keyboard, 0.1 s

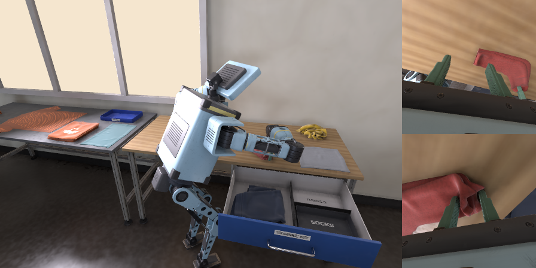R 427 835 1332, -4 100 9, 42 10 -90, 37. L 129 669 1649, -5 97 -24, 99 1 -16, 65. Base. Camera 1031, -1 44 90, 100 3 0

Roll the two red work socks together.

R> x5
